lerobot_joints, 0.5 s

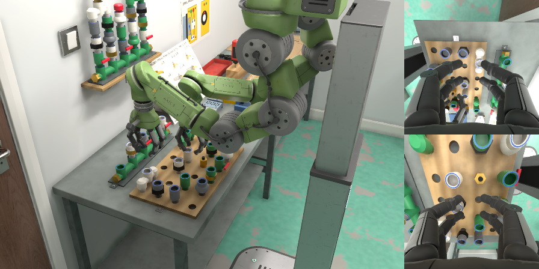R joints -35 -27 64 66 134 127 -11, 378 9 107, 1 0 -100, -100 -1 -1, 32, tips 18 -24 147, 18 24 147, -18 24 146, -18 -24 146. L joints -1 -21 63 76 69 -158 -110, 451 189 190, 1 -1 -100, 100 -1 1, 33, tips 19 24 147, 18 -24 146, -18 -24 146, -18 24 146. Torso joints 780. Base. Camera -179 1073 904, 37 -76 -53, -90 -44 0
{"right_j1.pos": -35.1, "right_j2.pos": -26.9, "right_j3.pos": 63.6, "right_j4.pos": 65.6, "right_j5.pos": 134.2, "right_j6.pos": 127.3, "right_j7.pos": -10.7, "right_grip.pos": 25, "right_thumb_x.pos": 18.2, "right_thumb_y.pos": -24.1, "right_thumb_z.pos": 146.8, "right_index_x.pos": 18.4, "right_index_y.pos": 24.0, "right_index_z.pos": 147.0, "right_middle_x.pos": -18.4, "right_middle_y.pos": 24.3, "right_middle_z.pos": 146.4, "right_ring_x.pos": -18.4, "right_ring_y.pos": -24.2, "right_ring_z.pos": 146.5, "left_j1.pos": -1.1, "left_j2.pos": -21.1, "left_j3.pos": 62.9, "left_j4.pos": 75.6, "left_j5.pos": 69.2, "left_j6.pos": -158.1, "left_j7.pos": -110.2, "left_grip.pos": 26, "left_thumb_x.pos": 18.6, "left_thumb_y.pos": 24.1, "left_thumb_z.pos": 146.5, "left_index_x.pos": 18.4, "left_index_y.pos": -24.4, "left_index_z.pos": 146.4, "left_middle_x.pos": -18.4, "left_middle_y.pos": -24.0, "left_middle_z.pos": 146.3, "left_ring_x.pos": -18.4, "left_ring_y.pos": 24.2, "left_ring_z.pos": 146.2, "t1.pos": 780.0, "forward.pos": 0.0, "left.pos": 0.0, "turn_left.pos": 0.0}

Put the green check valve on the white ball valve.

{"right_j1.pos": -47.8, "right_j2.pos": -34.8, "right_j3.pos": 61.1, "right_j4.pos": 72.9, "right_j5.pos": 137.1, "right_j6.pos": 123.2, "right_j7.pos": 4.9, "right_grip.pos": 25, "right_thumb_x.pos": 18.2, "right_thumb_y.pos": -23.9, "right_thumb_z.pos": 146.8, "right_index_x.pos": 18.4, "right_index_y.pos": 24.6, "right_index_z.pos": 147.1, "right_middle_x.pos": -18.4, "right_middle_y.pos": 24.0, "right_middle_z.pos": 146.3, "right_ring_x.pos": -18.4, "right_ring_y.pos": -23.9, "right_ring_z.pos": 146.4, "left_j1.pos": 0.3, "left_j2.pos": -23.7, "left_j3.pos": 63.0, "left_j4.pos": 77.3, "left_j5.pos": 69.2, "left_j6.pos": -158.3, "left_j7.pos": -111.1, "left_grip.pos": 26, "left_thumb_x.pos": 18.7, "left_thumb_y.pos": 24.3, "left_thumb_z.pos": 146.4, "left_index_x.pos": 18.4, "left_index_y.pos": -24.3, "left_index_z.pos": 146.4, "left_middle_x.pos": -18.4, "left_middle_y.pos": -24.3, "left_middle_z.pos": 146.4, "left_ring_x.pos": -18.4, "left_ring_y.pos": 24.8, "left_ring_z.pos": 146.1, "t1.pos": 782.0, "forward.pos": 0.0, "left.pos": 0.0, "turn_left.pos": 0.0}
